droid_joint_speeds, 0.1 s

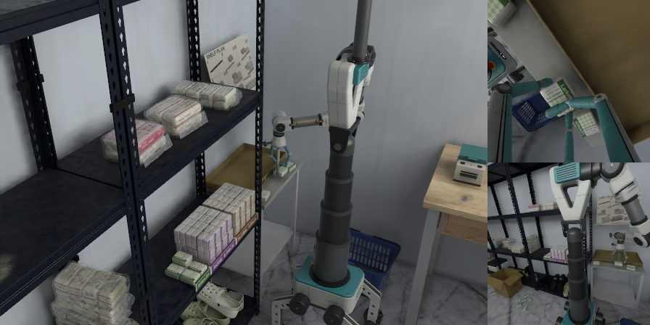R joints 5 31 -31 94 29 -82 93, 423 -298 719, 0 0 -100, 43 -90 0, 68, tips 0 -42 199, -31 -18 157, -38 23 200. Torso joints 532. Base. Camera -547 1926 2117, 41 -77 -49, -89 -46 0

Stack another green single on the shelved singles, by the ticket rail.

[-0.17, 0.12, -0.03, 0.23, 0.01, 0.02, -0.14, 0.70, 0.000, 0.000, 0.000, 0.000, 0.000, 0.000, 0.000, 0.000, 0.000, 0.000, 0.000, 0.000, 0.00]
